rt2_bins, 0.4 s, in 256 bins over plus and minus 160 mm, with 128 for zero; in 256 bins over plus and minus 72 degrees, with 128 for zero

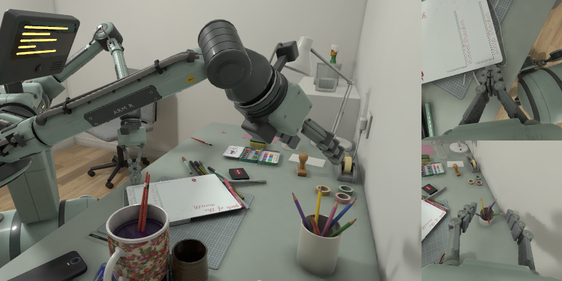R 588 -658 282, 77 19 -61, 24 -97 0, 70. L 365 -180 26, -6 -48 -87, -99 12 0, 0. Camera 262 -995 452, 37 86 -35, 92 -39 2

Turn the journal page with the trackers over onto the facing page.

0 128 128 128 128 128 128 101 127 118 132 126 128 133 254
